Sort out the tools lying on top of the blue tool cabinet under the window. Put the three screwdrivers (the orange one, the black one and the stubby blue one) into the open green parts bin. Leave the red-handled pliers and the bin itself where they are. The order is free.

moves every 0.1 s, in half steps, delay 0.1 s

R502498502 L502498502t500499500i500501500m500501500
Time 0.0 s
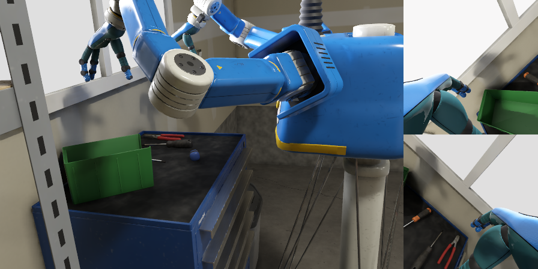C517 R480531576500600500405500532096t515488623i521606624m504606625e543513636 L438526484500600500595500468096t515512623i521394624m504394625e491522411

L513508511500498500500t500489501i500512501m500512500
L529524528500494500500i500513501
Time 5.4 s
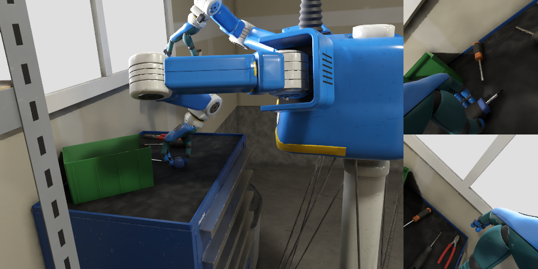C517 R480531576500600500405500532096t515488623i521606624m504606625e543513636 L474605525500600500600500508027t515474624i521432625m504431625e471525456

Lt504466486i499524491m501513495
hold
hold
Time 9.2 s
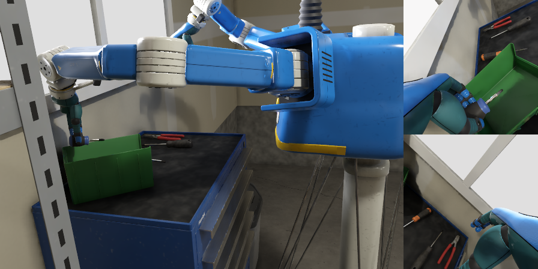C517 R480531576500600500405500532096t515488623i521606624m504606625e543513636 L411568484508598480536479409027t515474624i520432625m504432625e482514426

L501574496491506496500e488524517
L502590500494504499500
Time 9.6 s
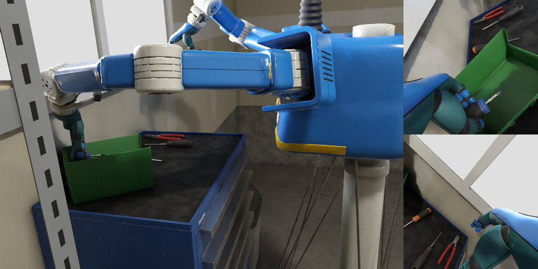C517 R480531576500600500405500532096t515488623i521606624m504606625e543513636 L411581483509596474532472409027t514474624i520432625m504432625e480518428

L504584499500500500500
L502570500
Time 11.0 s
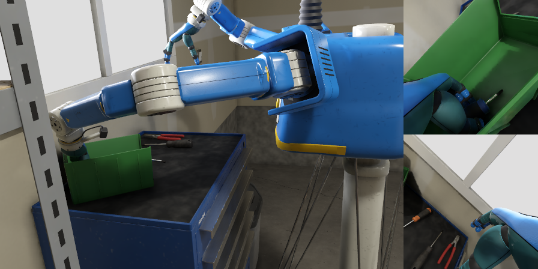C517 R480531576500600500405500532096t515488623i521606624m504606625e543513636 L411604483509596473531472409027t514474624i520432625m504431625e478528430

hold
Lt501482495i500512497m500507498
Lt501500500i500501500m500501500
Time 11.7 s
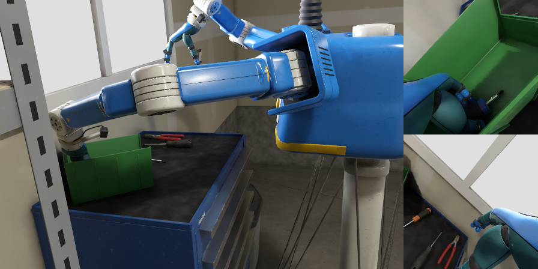C517 R480531576500600500405500532096t515488623i521606624m504606625e543513636 L411604483509596473531472409033t515477624i521429625m504428625e478528430

Lt501504500i500497500m501497500
hold
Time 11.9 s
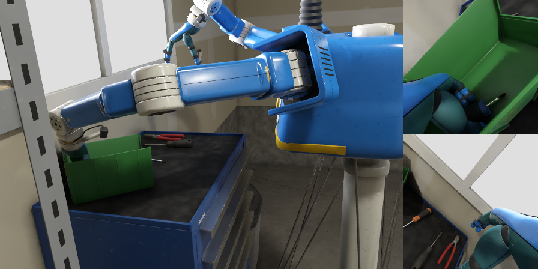C517 R480531576500600500405500532096t515488623i521606624m504606625e543513636 L411604483509596473531472409044t515483624i521423625m504423625e478528430

hold
Lt500499500m500501500
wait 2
L502468502
L502436502
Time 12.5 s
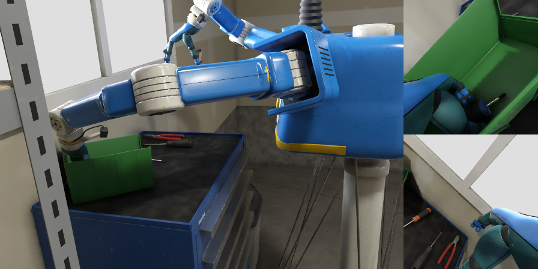C517 R480531576500600500405500532096t515488623i521606624m504606625e543513636 L411604483509596473531472409042t515482624i521424625m504424625e478528430

L502404500
L504392499
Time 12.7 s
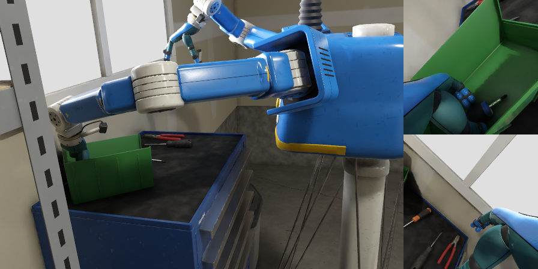C517 R480531576500600500405500532096t515488623i521606624m504606625e543513636 L411598484509596474531472409042t515482624i521424625m504425625e478526429

L504384501e506450501
L506382507502502500500e505450505
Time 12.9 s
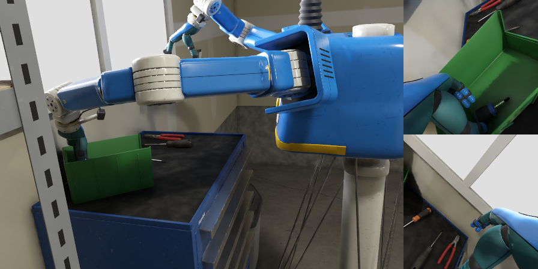C517 R480531576500600500405500532096t515488623i521606624m504606625e543513636 L411589483509596473532472409042t515482624i521424625m504425625e479522428

L512392524504510501500
L521406546506518501500
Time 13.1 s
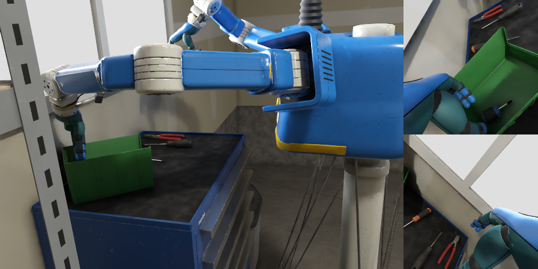C517 R480531576500600500405500532096t515488623i521606624m504606625e543513636 L411578484508596474531473409042t515482624i521424625m504425625e480516428

L530438569511526502500
L536466584513532501500
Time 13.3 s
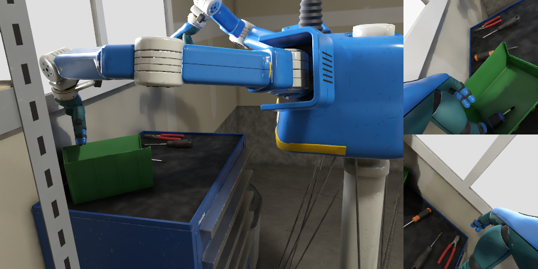C517 R480531576500600500405500532096t515488623i521606624m504606625e543513636 L413568488506597476526475407042t515482624i521424625m504425625e480513429

L537490590515536501500
L538502594515536501500e482510537
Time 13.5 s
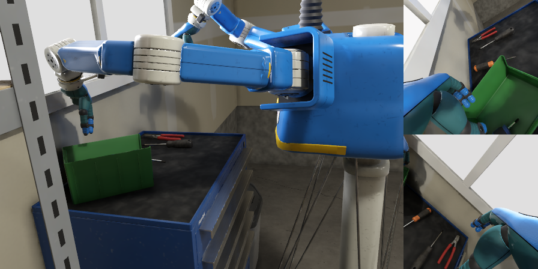C517 R480531576500600500405500532096t515488623i521606624m504606625e543513636 L416564496503598479517479404042t515482624i521424625m504425625e479513431

L538512596515536501500
L539520598515534501500
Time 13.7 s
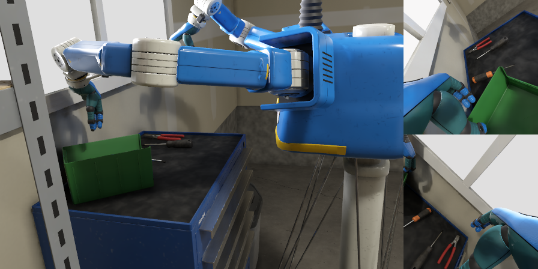C517 R480531576500600500405500532096t515488623i521606624m504606625e543513636 L419565505501599484504484401042t515482624i521424625m504425625e478515434

L539532598514532499500
L538542594514530499500
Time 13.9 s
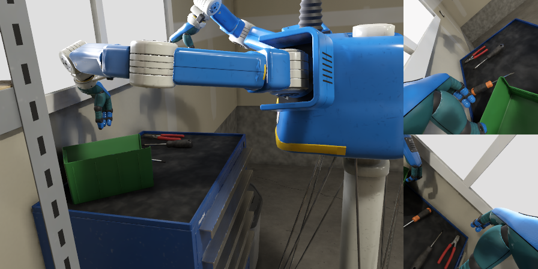C517 R480531576500600500405500532096t515488623i521606624m504606625e543513636 L423566515499599488492488401042t515482624i521424625m504425625e476516438

L535554590512528497500e480542558
L534562585510524498500e483540559
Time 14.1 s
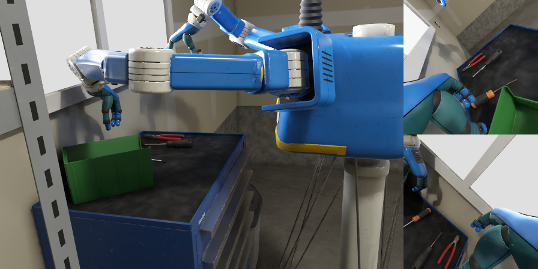C517 R480531576500600500405500532096t515488623i521606624m504606625e543513636 L426571524499600493482493402042t515482624i521424625m504425625e473520443

L532570577508518498500
L528572567508514498500
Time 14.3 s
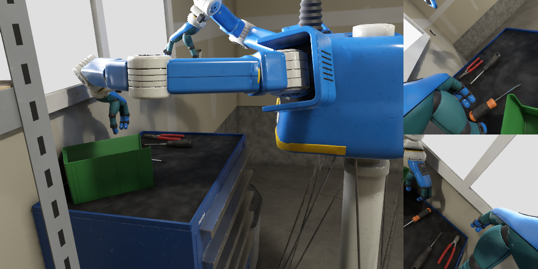C517 R480531576500600500405500532096t515488623i521606624m504606625e543513636 L429577533499600496474496404042t515482624i521424625m504425625e472524449

L522566552506510499500
L517550537
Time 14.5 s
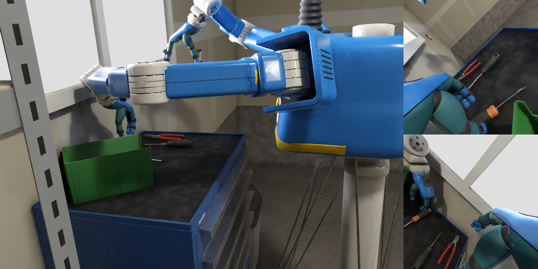C517 R480531576500600500405500532096t515488623i521606624m504606625e543513636 L432584540500600499469499405042t515482624i521424625m504425625e471529454

L510526518
L506508507
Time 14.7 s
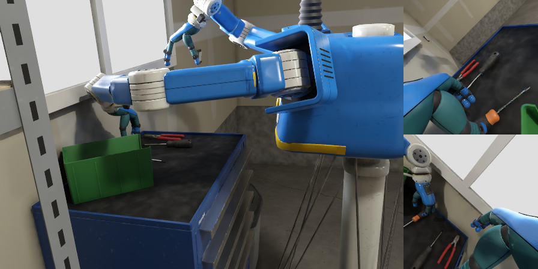C517 R480531576500600500405500532096t515488623i521606624m504606625e543513636 L433590544501600500467500406042t515482624i521424625m504425625e470533457

hold
hold
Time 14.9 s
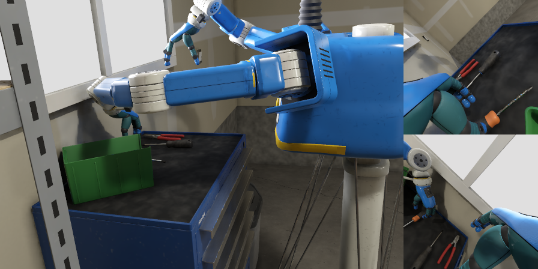C517 R480531576500600500405500532096t515488623i521606624m504606625e543513636 L434591545500600500467500406042t515482624i521424625m504425625e470533458

L502496498500502500500
hold
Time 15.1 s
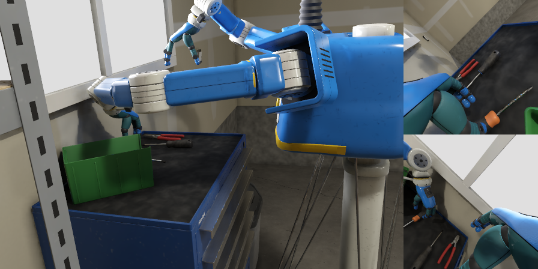C517 R480531576500600500405500532096t515488623i521606624m504606625e543513636 L434591545500600500467500406042t515482624i521424625m504425625e470533458

hold
hold
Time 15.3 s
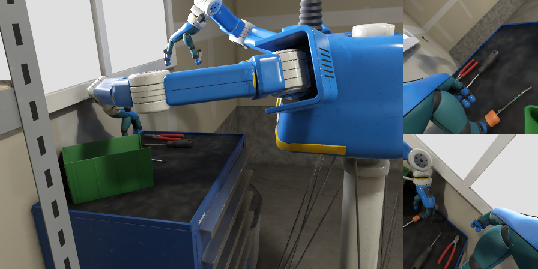C517 R480531576500600500405500532096t515488623i521606624m504606625e543513636 L434591545500600500466500406042t515482624i521424625m504425625e470533458

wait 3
L502498498
hold
hold
L503516497t500505500i501495500m500495500
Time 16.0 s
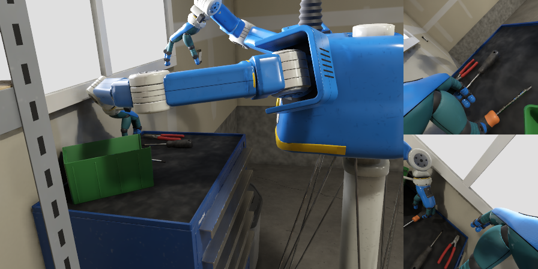C517 R480531576500600500405500532096t515488623i521606624m504606625e543513636 L434591545500600500466500406042t515482624i521424625m504425625e470534458

L503536497500498502500
L503552497e501526506
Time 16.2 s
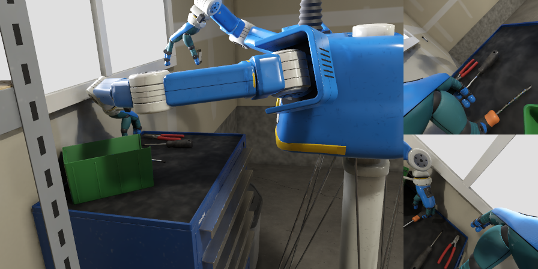C517 R480531576500600500405500532096t515488623i521606624m504606625e543513636 L434592545500600500466500406044t515483624i521424625m504424625e470534458

L502552498i500499500e502522508
L502546500
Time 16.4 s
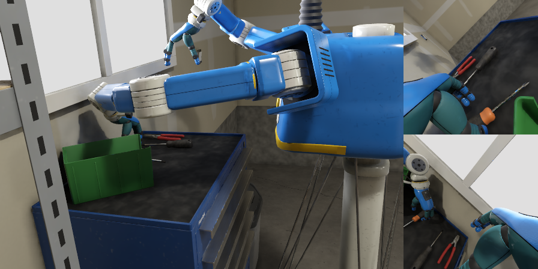C517 R480531576500600500405500532096t515488623i521606624m504606625e543513636 L434598545500600500467500406051t515486624i521420625m504420625e470537458

L502536500
L502518500
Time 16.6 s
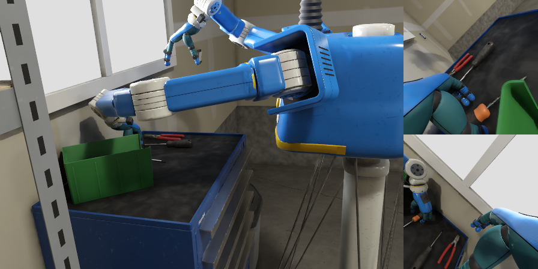C517 R480531576500600500405500532096t515488623i521606624m504606625e543513636 L434603545500600500467500406052t515487624i521420625m504420625e471539458

hold
hold
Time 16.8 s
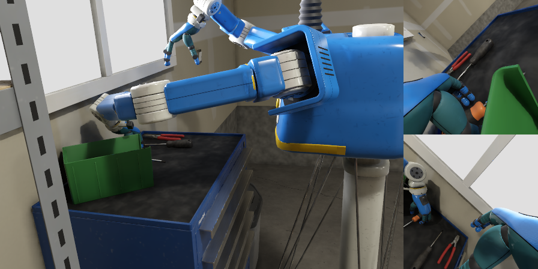C517 R480531576500600500405500532096t515488623i521606624m504606625e543513636 L433605545500600500467500406052t515487624i521420625m504420625e471540459

hold
Lt500488500i500512500m500512500
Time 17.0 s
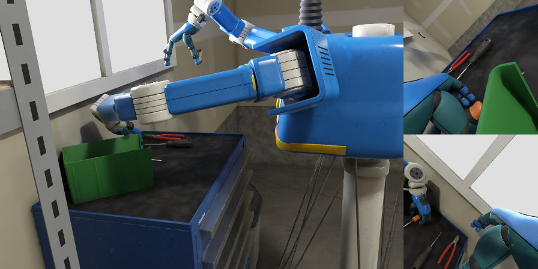C517 R480531576500600500405500532096t515488623i521606624m504606625e543513636 L434606545500600500467500406052t515487624i521420625m504420625e471540459

hold
Lt500488500i500512500m500513500
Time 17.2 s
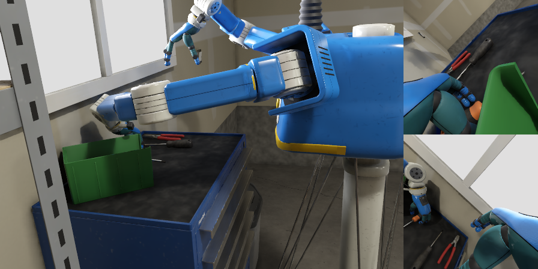C517 R480531576500600500405500532096t515488623i521606624m504606625e543513636 L434606545500600500467500406041t515482624i521426625m504425626e471540459

Lt500490500i500511500m500511500
Lt500491500i500505500m500506500
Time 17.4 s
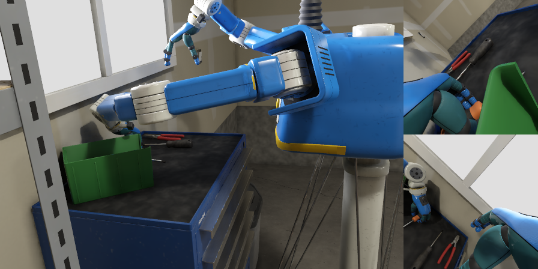C517 R480531576500600500405500532096t515488623i521606624m504606625e543513636 L434606545500600500467500406027t515475624i521433625m504432626e471540459

Lt500501500i500505500m500506500
Lt501489496i499508497m500505497
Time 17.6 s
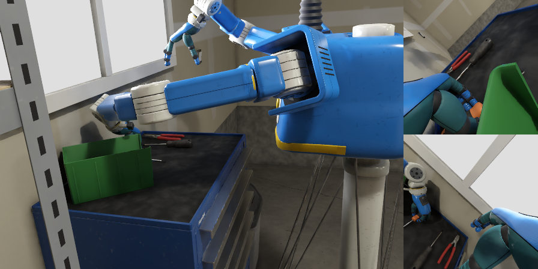C517 R480531576500600500405500532096t515488623i521606624m504606625e543513636 L434605545500600500467500406022t515473625i521436626m504436626e471540459

Lt502475491i499516494m500509496
Lt504464484i499521491m500511494
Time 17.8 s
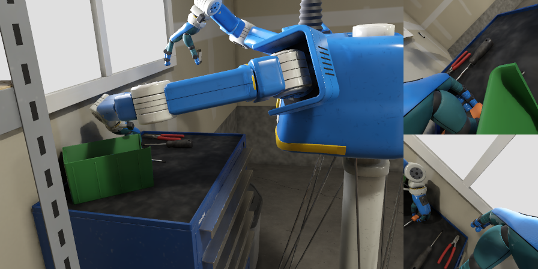C517 R480531576500600500405500532096t515488623i521606624m504606625e543513636 L434606545500600500467500406020t515473624i521438625m504437625e471540459

Lt504465485
Lt504464485i499522491m501513495
